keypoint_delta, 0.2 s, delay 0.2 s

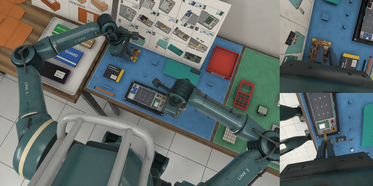R 108 887 216, -7 100 2, 40 1 92, 7. L -56 919 450, 35 93 -15, -39 0 -92, 18. Base. Camera 949, -1 96 29, 100 1 0

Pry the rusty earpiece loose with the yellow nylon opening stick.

R500500500503500506498500493 L501491498498500496502500504 B500500500
